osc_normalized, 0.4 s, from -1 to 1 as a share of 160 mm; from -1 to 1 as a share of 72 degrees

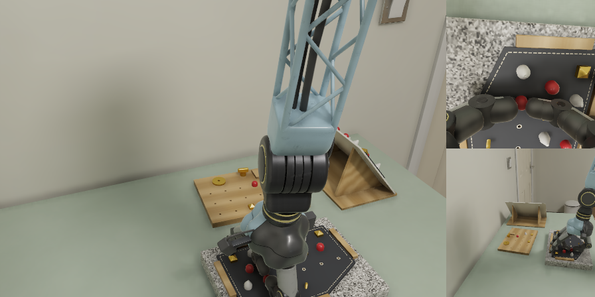R 599 -95 44, 15 -4 -99, 96 -23 16, 7, tips 0 -15 156, 30 95 176, 0 16 160, -30 95 176. Camera 204 274 640, 71 -49 -52, -57 -82 0

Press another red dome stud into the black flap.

[0.000, -0.001, 0.039, 0.000, 0.000, 0.000, 0.89, 0.000, -0.077, 0.034, 0.000, 0.000, 0.000, 0.000, 0.142, 0.075, 0.000, 0.000, 0.000]
